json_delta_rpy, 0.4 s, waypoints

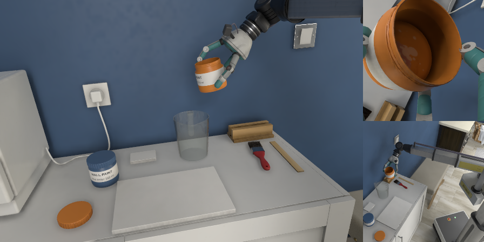R 390 798 290, -45 56 -70, 63 75 19, 78, tips 0 -72 149, 33 22 150, -24 16 153. Camera -285 402 461, 73 56 -38, 58 -81 -8

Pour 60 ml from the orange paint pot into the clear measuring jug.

{"arm": {"position": {"x": 23.4, "y": 45.3, "z": -31.5}, "rotation": {"roll": -9.1, "pitch": -7.3, "yaw": 4.8}, "grip": 0.45, "thumb": {"thumb_x": 0.0, "thumb_y": 16.8, "thumb_z": 2.6}, "index": {"index_x": -8.3, "index_y": -10.4, "index_z": -2.2}, "middle": {"middle_x": 6.1, "middle_y": -11.9, "middle_z": -2.8}}}
